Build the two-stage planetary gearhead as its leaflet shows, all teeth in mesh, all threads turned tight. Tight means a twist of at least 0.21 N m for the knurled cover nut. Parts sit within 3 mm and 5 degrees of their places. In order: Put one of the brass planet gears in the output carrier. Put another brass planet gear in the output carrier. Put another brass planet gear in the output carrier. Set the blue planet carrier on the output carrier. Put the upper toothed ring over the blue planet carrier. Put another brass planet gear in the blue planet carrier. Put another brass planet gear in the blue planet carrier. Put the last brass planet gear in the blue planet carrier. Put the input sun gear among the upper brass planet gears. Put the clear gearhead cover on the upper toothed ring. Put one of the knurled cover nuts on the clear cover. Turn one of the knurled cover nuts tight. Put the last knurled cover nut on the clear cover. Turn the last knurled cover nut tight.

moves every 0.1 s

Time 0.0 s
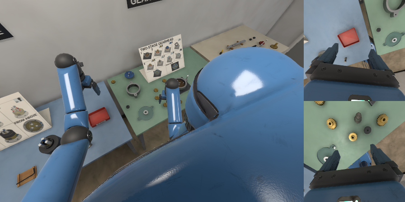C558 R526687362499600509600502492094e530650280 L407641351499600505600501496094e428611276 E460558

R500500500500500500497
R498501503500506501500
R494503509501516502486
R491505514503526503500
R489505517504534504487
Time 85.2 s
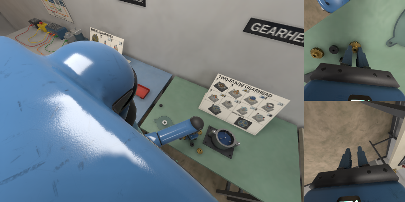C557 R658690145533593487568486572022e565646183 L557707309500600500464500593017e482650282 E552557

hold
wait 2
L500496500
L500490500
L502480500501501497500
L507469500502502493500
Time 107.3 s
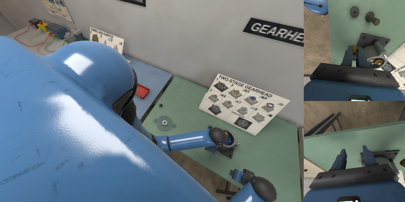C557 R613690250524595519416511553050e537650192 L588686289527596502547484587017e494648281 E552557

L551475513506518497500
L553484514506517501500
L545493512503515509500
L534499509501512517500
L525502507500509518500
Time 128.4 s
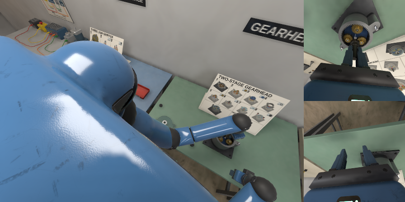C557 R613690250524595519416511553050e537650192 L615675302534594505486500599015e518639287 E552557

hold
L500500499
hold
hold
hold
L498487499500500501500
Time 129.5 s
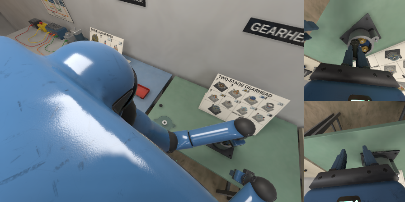C557 R613690250524595519416511553050e537650191 L605671292524597503486501599015e515640283 E552557

L471541473499500501500
L475543476499500499500
L480541479500500495500
L484536483502500491500
L489526489502500492500
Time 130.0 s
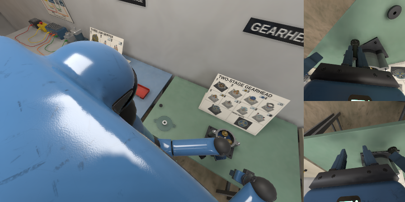C557 R613690250524595519416511553050e537650191 L592695279531595504486501599015e496648279 E552557

L493518493501500495500
L496511496
L498507498501500499500
L500505499
L500505500500500500500
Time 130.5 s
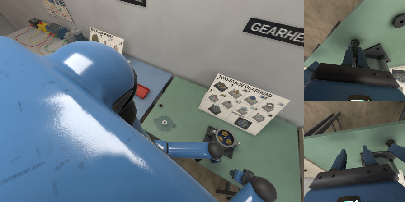C557 R613690250524595519416511553050e537650191 L590700278535594505486500599015e490649278 E552557

L500504500
L500503500
hold
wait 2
L500500500500500500513
hold
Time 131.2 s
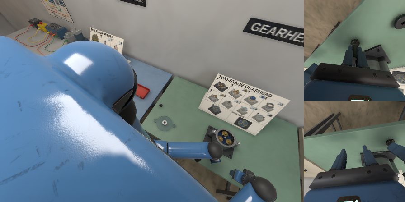C557 R613690250524595519416511553050e537650191 L590702278535594505486500599015e490649279 E552557

hold
hold
hold
hold
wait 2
L499492500
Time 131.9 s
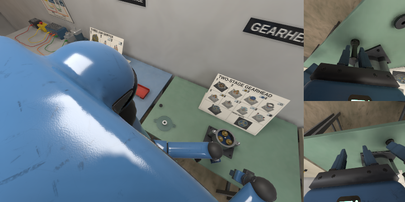C557 R613690250524595519416511553050e537650191 L591702278535594505486500599028e490649279 E552557

L499483500
L500477500
L500474500500500500516
L500477500
L500484500500501501500
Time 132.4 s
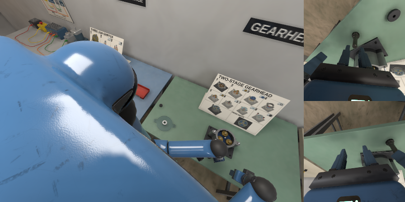C557 R613690250524595519416511553050e537650191 L590691278535594505486500599028e491649279 E552557

L501494500
L501501500
hold
hold
hold
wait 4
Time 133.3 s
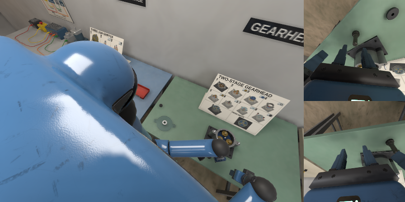C557 R613690250524595519416511553050e537650191 L591689278534594505487500599044e492649279 E552557

L500510500500501500484
L499519500
L499523500
L500522500
L500517500
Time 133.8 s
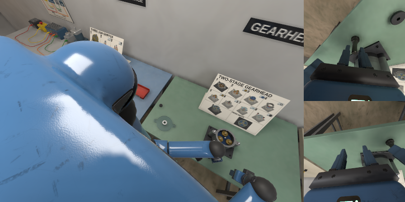C557 R613690250524595519416511553050e537650191 L591698278534594504488500599028e491649279 E552557

L500511500
L500506500
hold
hold
L500499500500500500472
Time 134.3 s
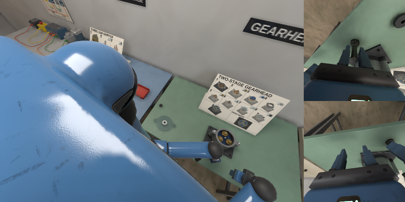C557 R613690250524595519416511553050e537650191 L591702278534594504488500599028e491649279 E552557

hold
hold
hold
hold
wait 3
L500496500
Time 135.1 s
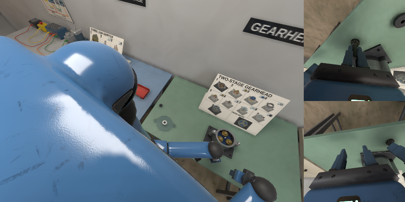C557 R613690250524595519416511553050e537650191 L590701278534594504488500599015e491649279 E552557

L500490500
L501480501499500502500
L503469503499501505500
L509459510498503508500
L515454517498504509500
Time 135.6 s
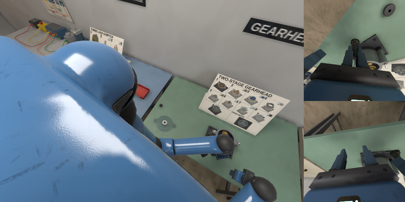C557 R613690250524595519416511553050e537650192 L593686281526597501490501600015e498647279 E552557

L525457526500504506500
L533465533503505502500
L537478536503505497500
L536490535501504492500
L528499526500503492500
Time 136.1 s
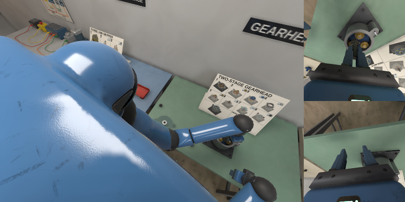C557 R613690250524595519416511553050e537650191 L611673298529596501499499600015e517639285 E552557

L518504517499502493500
L509505508499501495500
L504505503
hold
hold
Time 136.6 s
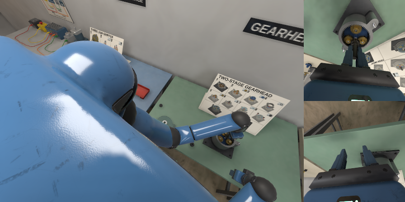C557 R613690250524595519416511553050e537650191 L615676302534594500500500600015e519638288 E552557

hold
hold
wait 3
L500501500500502500500
L500503500500504500500
L500504500500504500500
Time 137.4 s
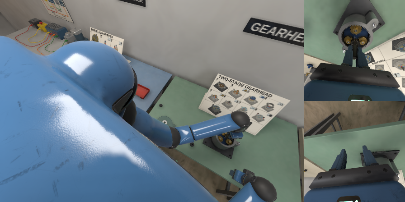C557 R613690250524595519416511553050e537650192 L615676302534594499502500600015e519638288 E552557

L499505500500504500500
L499505500500505500500
L499505500500505500500
L500505499500505500500
L500505499500505500500
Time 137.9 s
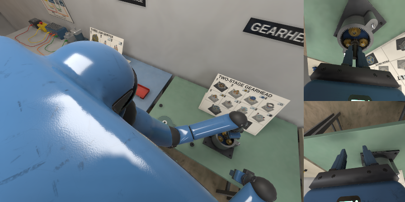C557 R613690250524595519416511553050e537650191 L615679302534594496511500599015e518638288 E552557

L500504500501504499500
L499504500500501499500
L499503500500495500500
hold
L499501500500503500500
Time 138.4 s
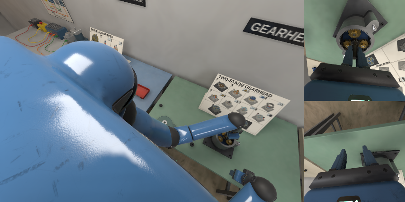C557 R613690250524595519416511553050e537650191 L615682302534594496511500599015e517639288 E552557

L499500500500509500500
L499500500500510501500
L500500500
L500500500500498500500
L500499500500492500500
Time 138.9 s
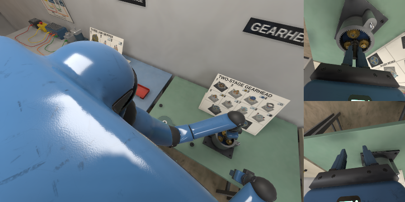C557 R613690250524595519416511553050e537650191 L615682301533594493521500598015e518638289 E552557

L499499500500490500500
L499499500500496500500
L500500500500507500500
L500500500500508500500
L500500500500500500500
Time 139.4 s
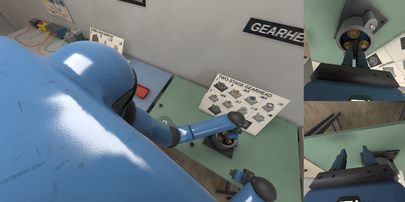C557 R613690250524595519416511553050e537650192 L615682302534594493519500598015e518638289 E552557

L499501500500496500500
L499503500
L499504500
L499505500500501500500
L499504500
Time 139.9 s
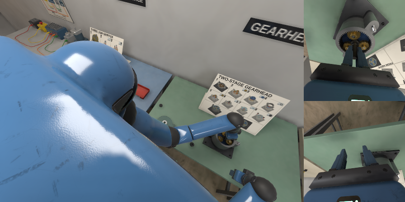C557 R613690250524595519416511553050e537650192 L615684302534594494517500599015e517639289 E552557

hold
hold
L500501500500500500510
L500501500500500500507
hold
L500500500
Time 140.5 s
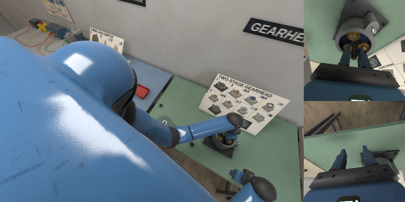C557 R613690250524595519416511553050e537650192 L615685302534594494517500599025e518639289 E552557

hold
hold
hold
hold
L500493500
L500485500
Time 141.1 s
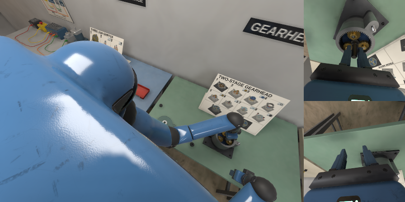C557 R613690250524595519416511553050e537650191 L615684302534594494517500599022e518639289 E552557

L500480500
L497478501501499500504
L481484507502494501500
L464494514503489501512
L453502519504486500500
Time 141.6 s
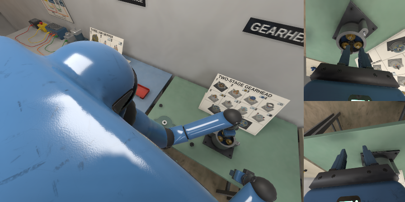C557 R613690250524595519416511553050e536650192 L605675306534594501506497600034e512642288 E552557

L448507520503484500515
L447510519501483500500
L447511519499483500509
L447513519498482501500
L448514518497482501507
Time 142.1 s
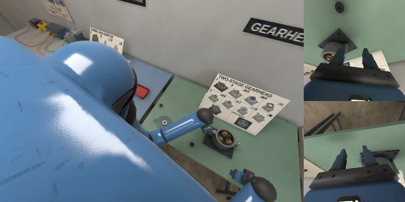C557 R613690250524595519416511553050e537650191 L576681316532594511474497596058e488649284 E552557

L448514518497482501500
L448515518497482501503
L448515518498482501500
L449516518498482501500
L449516518499482501500
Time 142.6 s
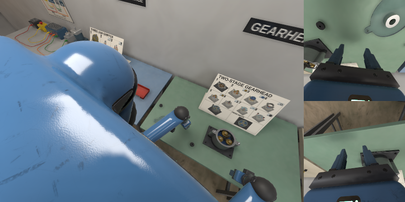C557 R613690250524595519416511553050e537650191 L548689326526595516443502582062e468650276 E552557

L449517518501483501500
L451517518502485500500
L455517517503486499500
L466514513503489499500
L477511508502493500500
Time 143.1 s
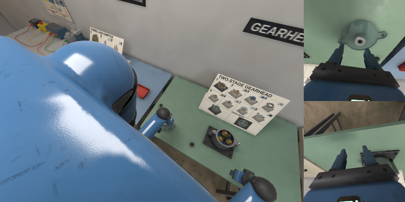C557 R613690250524595519416511553050e537650192 L525698335522594525424501565062e458647262 E552557

L487508505502496500500
L493505503501497500500
L497502502
hold
L500500500
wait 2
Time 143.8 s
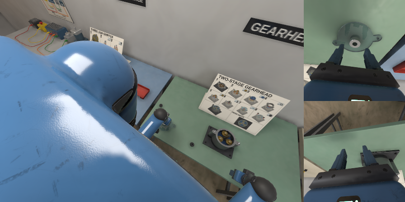C557 R613690250524595519416511553050e537650191 L522700336521594527422500562062e457647260 E552557

hold
hold
L500510499500500500486
L499519498
L499518499
L499512500
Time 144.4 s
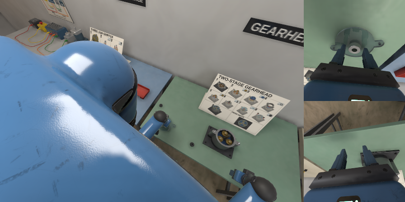C557 R613690250524595519416511553050e537650191 L522706336521594527422500562048e457646259 E552557

L500506500
L500501499
hold
L500500500500500500478
L500500500
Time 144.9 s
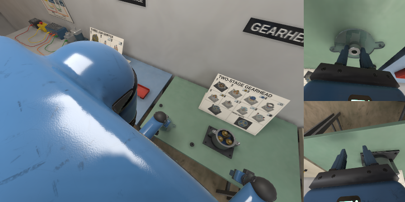C557 R613690250524595519416511553050e537650191 L522707335521594527422500562036e457646259 E552557

hold
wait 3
L500496500
L502491499
L512485496499501500500
L524481491498502500500
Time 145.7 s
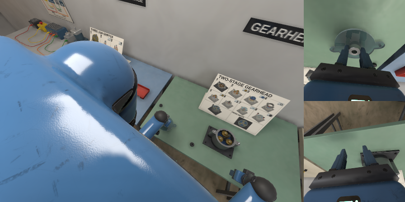C557 R613690250524595519416511553050e537650191 L524704335521594526422500563035e457647261 E552557

L537477486497503500500
L546475483495504499500
L551474481494505497500
L553474480494505496500
L554474480496505497500
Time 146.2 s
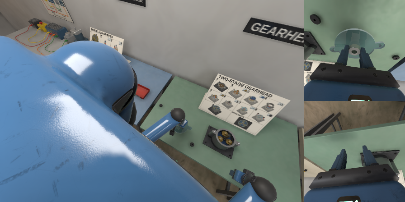C557 R613690250524595519416511553050e537650191 L548690325526595517427508568035e466650274 E552557

L554475481497505497500
L554476481498505497500
L554476480498505497500
L555477480498505497500
L555479481499505498500
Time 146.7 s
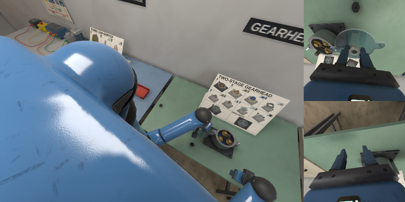C557 R613690250524595519416511553050e537650191 L575679315531594511433513573035e488649284 E552557

L555481481502505499500
L554482481505504501500
L551485482507503503500
L547490484507502503500
L536497488506501502500
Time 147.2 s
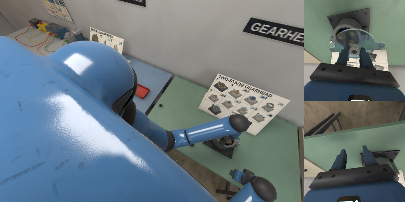C557 R613690250524595519416511553050e537650191 L605670305529594516439505579035e515640285 E552557

L524502492504501502500
L513504496
L506504499
hold
hold
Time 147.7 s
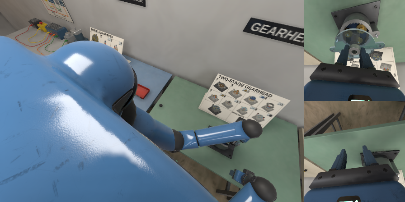C557 R613690250524595519416511553050e537650191 L615671302527594520440500580035e522637283 E552557

L499500500
hold
hold
hold
hold
L500501500
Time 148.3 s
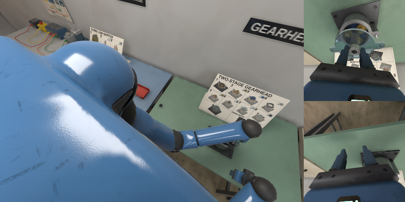C557 R613690250524595519416511553050e537650191 L615671302527594520440500580035e521637283 E552557

L500503499
L500504499
L499505500501500500500
L499505500
L500505500
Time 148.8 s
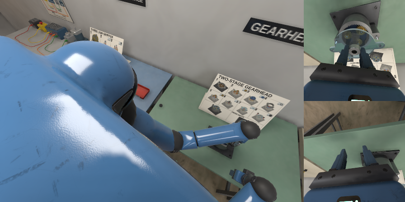C557 R613690250524595519416511553050e537650191 L614674302527594521440500580035e521637283 E552557

L500505500
L499505500
L499505500
L500505500
L500504500
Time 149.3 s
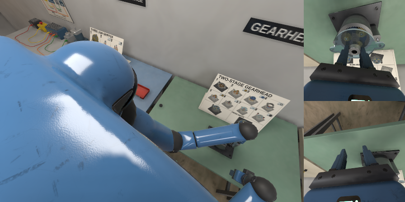C557 R613690250524595519416511553050e537650191 L614677302527594521440499580035e520638283 E552557

L500504499
L500505499
L500505500
L500505500
L499505500
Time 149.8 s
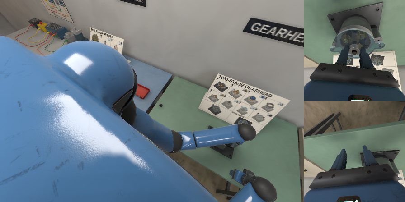C557 R613690250524595519416511553050e537650191 L615680302527594521440499580035e520638283 E552557

L499505500
L500504500
L500504500
L500505500
L499505500
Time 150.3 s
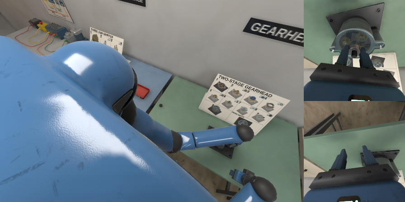C557 R613690250524595519416511553050e537650191 L615684302527594521440499580035e519638283 E552557

L500504500
hold
hold
L499500500500500500510
L499500500500500500508
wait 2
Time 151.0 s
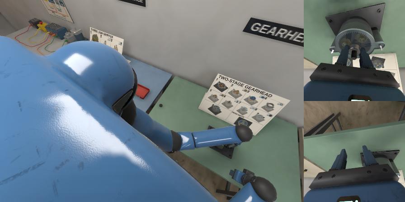C557 R613690250524595519416511553050e537650191 L614685302527594521440500580041e519638283 E552557

hold
hold
hold
hold
L500494499
L500488499
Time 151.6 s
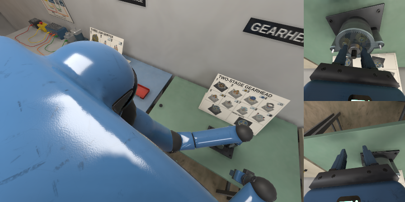C557 R613690250524595519416511553050e537650191 L614684302527594521440500580043e519638283 E552557

L501483500
R498500501 L498480502499499500500
R491502509499498500500 L487478510496496499500
R481504519498495501500 L474479518493492497500
R471505529500491501500 L463487526491488496500
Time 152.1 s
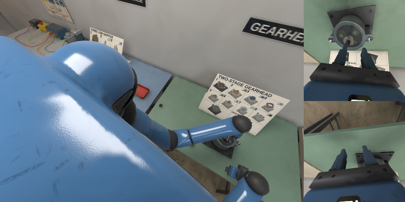C557 R607691256522596519413511548050e537650192 L607672308529594517433508574043e516640285 E552557

R463506536502487501500 L457496532490486495503
R460506539502485501500 L454503535492485495500
R460506539502483500500 L455507534494484496504
R461506539502482500500 L456509534496483498500
R462507538501482500500 L456511534497483499500
